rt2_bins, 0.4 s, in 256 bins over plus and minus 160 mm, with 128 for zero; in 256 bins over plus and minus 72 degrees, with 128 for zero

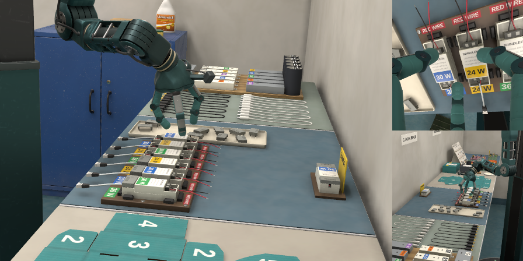R 243 -205 87, 22 1 -98, -97 -11 -22, 57, tips 0 -37 153, 32 18 153, -32 18 152. Base. Camera -401 -1351 462, 49 82 -28, 86 -50 5

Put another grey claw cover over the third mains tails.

0 181 182 120 129 125 159 156 128 128 128 128 128 128 128 128 128 128 128 128
